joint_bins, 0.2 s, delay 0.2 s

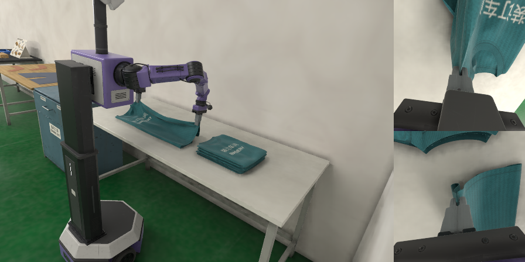R joints 106 43 46 86 -49 -76 -38, 529 -293 115, -10 0 -99, -99 -2 10, 4. L joints 69 56 98 89 -65 -103 -24, 516 314 115, -11 -1 -99, -99 -2 11, 3. Torso joints 829. Base. Camera -669 -1258 696, 72 58 -38, 65 -75 9

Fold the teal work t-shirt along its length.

117 119 131 109 133 128 119 2 127 118 127 111 125 132 119 2 128 128 128 128
